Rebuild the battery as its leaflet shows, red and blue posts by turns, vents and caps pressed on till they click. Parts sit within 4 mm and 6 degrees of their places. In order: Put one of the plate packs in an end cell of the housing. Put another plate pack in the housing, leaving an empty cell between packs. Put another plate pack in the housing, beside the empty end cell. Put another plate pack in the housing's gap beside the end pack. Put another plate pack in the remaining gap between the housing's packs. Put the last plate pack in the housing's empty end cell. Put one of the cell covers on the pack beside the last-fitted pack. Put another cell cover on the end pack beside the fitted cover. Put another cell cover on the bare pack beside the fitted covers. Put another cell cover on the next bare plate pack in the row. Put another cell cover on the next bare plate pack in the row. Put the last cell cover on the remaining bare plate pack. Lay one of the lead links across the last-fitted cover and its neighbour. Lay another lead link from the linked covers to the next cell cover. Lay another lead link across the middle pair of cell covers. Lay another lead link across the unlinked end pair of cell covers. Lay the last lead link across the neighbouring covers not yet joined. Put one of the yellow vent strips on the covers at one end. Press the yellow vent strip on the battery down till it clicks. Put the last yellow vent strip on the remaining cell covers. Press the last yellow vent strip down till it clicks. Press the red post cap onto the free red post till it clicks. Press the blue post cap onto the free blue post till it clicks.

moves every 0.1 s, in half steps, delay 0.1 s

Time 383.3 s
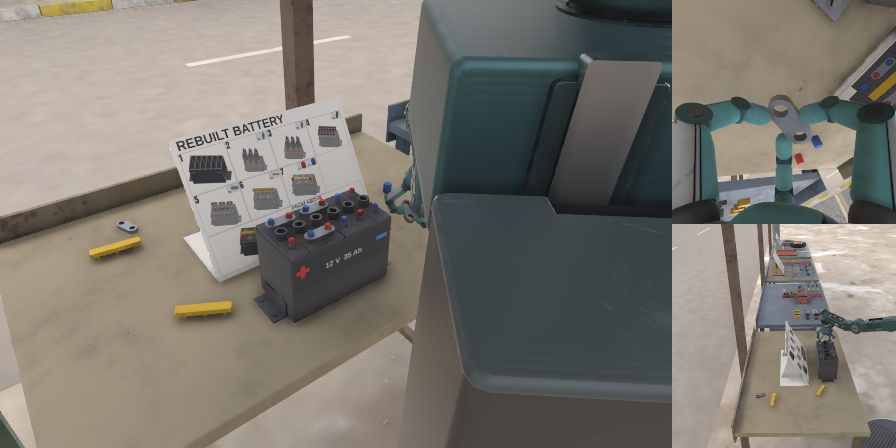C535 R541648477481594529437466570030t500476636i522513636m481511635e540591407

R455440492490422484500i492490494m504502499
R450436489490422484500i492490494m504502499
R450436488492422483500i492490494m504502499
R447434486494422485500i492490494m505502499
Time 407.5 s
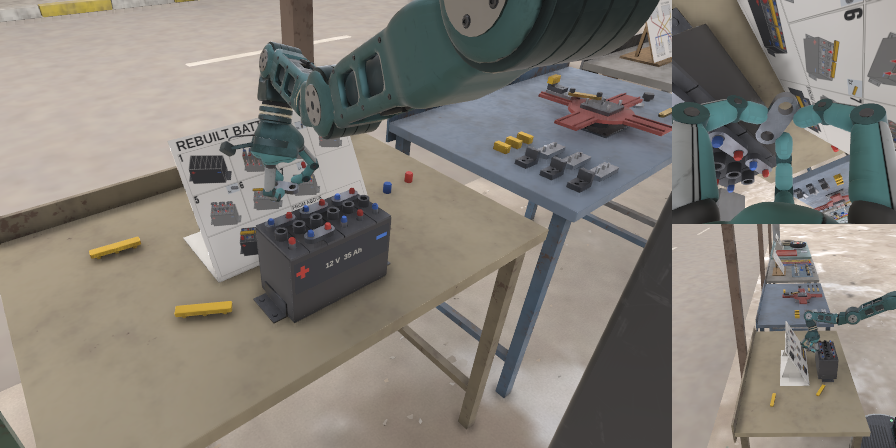C535 R475622459508597522534477591027t500473637i517510635m483510635e502556403

hold
R498498499i495497496
R501496498499504502500
R513492494494532504500
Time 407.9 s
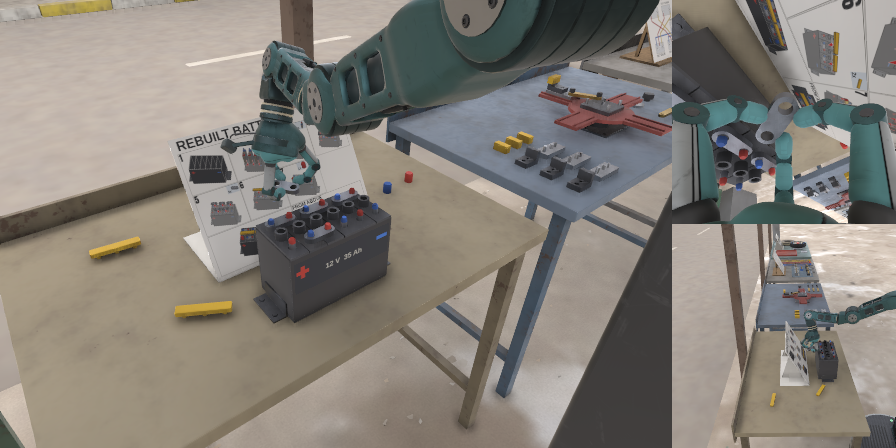C535 R475622459509597520537478590027t500473637i517510635m483510635e503555403

R528486487489562506500
R537482482488576508500
R538482478490578509500
R540484475492578510500
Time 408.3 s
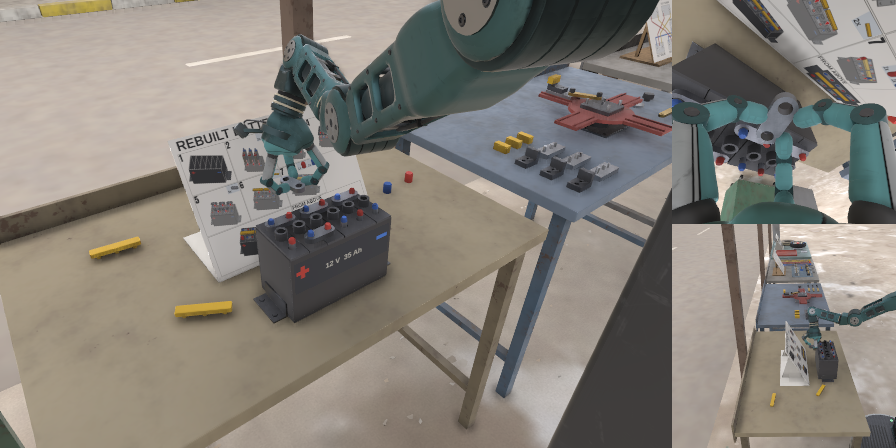C535 R481619456510599509574486566027t500473637i517510635m483510635e508561401

R541486471494578510500
R545490468496578509500
R545494466497578507500
R546498464500578506500
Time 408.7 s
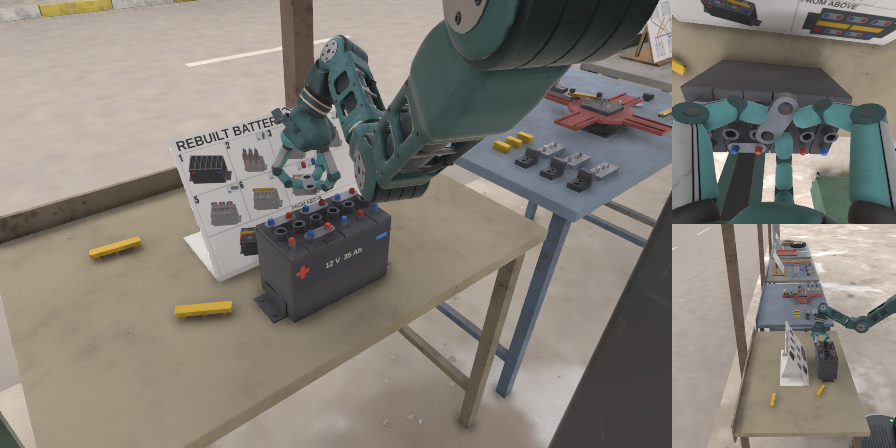C535 R490616450506600500599494515027t500473637i517510635m483510635e518574392

R549500463500580504500
R549502461501580503500
R547502462501578503500
R544502464501572503500
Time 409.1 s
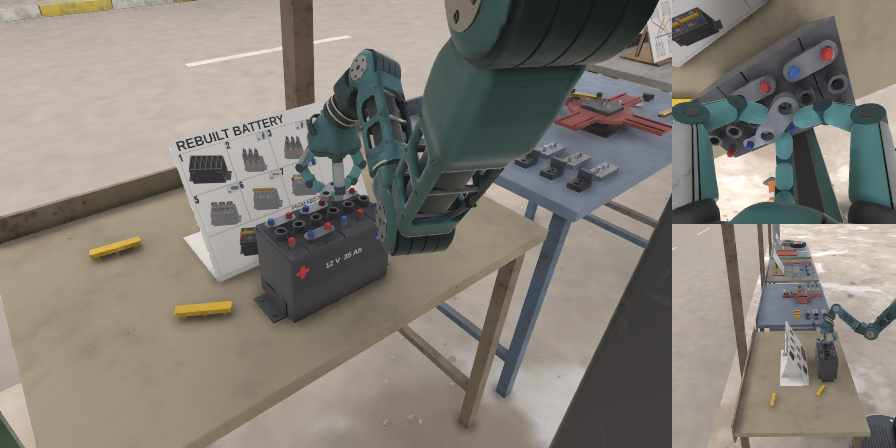C535 R500616442502600499590498457027t500473637i517510635m483510635e524585378

R540502468502564501500
R531502476502550501500
R522502483500536500500
R512500492500518500500
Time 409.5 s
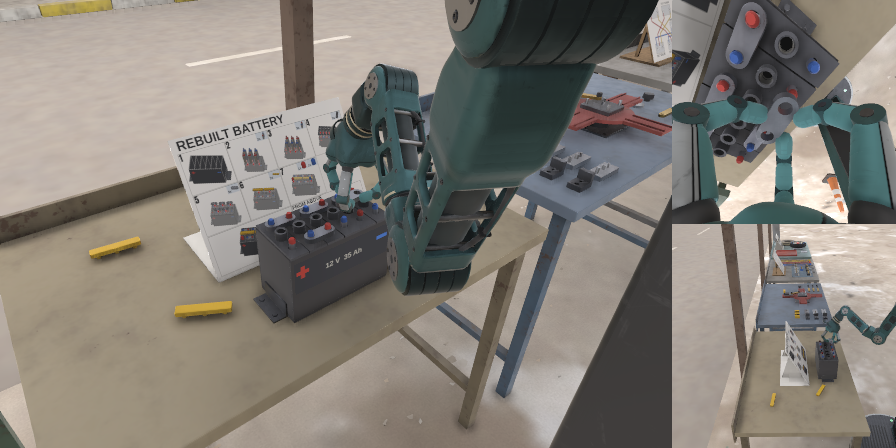C535 R508617436499600500564500423027t500473637i517510635m483510635e527591366

R503500497501506498500
hold
hold
R498510499
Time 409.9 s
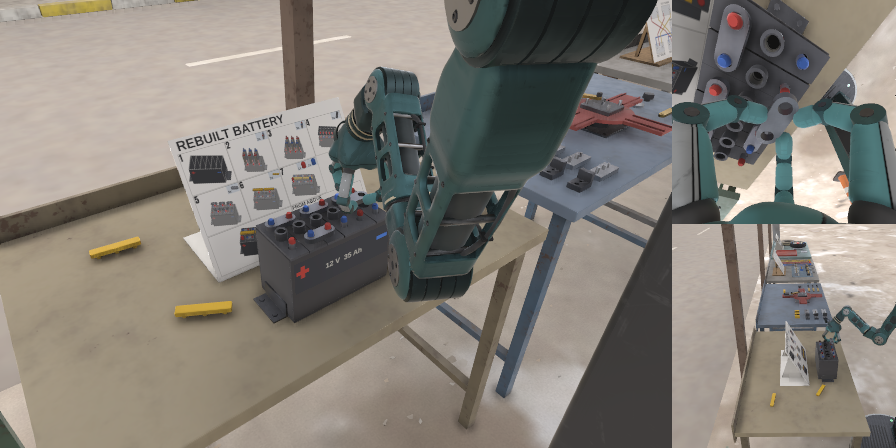C535 R509617435500600500559500419027t500473637i517510635m483510635e528592364

R499520497
R500522496
R499518497
R500516500
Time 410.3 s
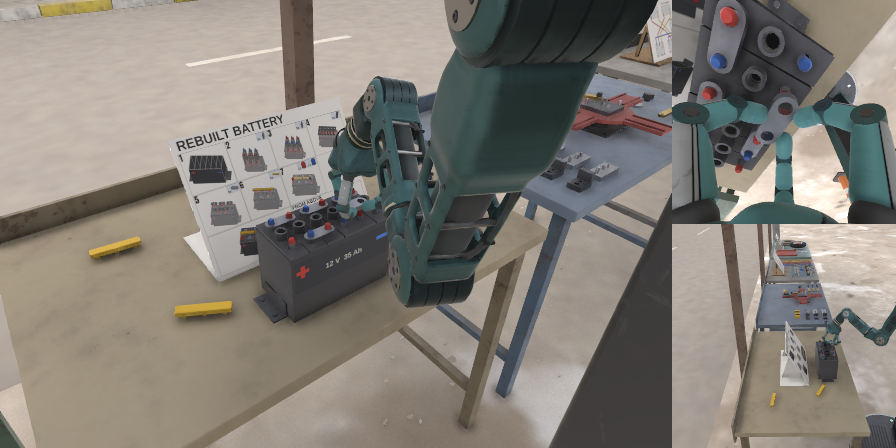C535 R509621434500600500559500420027t500473637i517510635m483510635e528592362

R500514500
R500516500
R501516498
R501516498m504497498
